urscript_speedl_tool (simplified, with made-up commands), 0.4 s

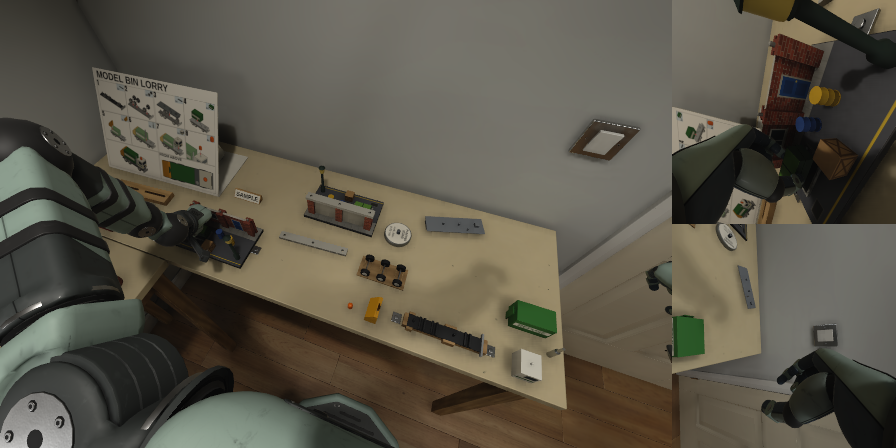R 521 457 181, 47 88 5, -8 -1 100, 15, tips 13 20 105, 13 59 105, 5 36 63, -9 34 55. L -375 679 468, -43 89 17, -37 0 -93, 11, tips 13 -24 104, 13 -56 105, 6 -38 53, -8 -36 47. Base. Head 21 55. Camera 1568, 0 82 58, 100 0 0

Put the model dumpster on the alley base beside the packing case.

right: speedl(in_tool([0.000, 0.000, 0.000, 0.00, 0.00, 0.00]), a=5)
right: rq_move(209)
right: set_thumb([0.000, 0.000, 0.000])
right: set_index([0.000, 0.000, 0.000])
right: set_middle([0.000, 0.000, 0.000])
right: set_ring([0.000, 0.000, 0.000])
left: speedl(in_tool([-0.007, 0.006, 0.007, -0.01, -0.02, 0.00]), a=5)
left: rq_move(255)
left: set_thumb([0.000, 0.000, 0.000])
left: set_index([0.000, 0.000, 0.000])
left: set_middle([0.000, 0.000, 0.000])
left: set_ring([0.000, 0.000, 0.000])
set_base([0.000, 0.000, 0.000])
set_head([0.00, 0.00])
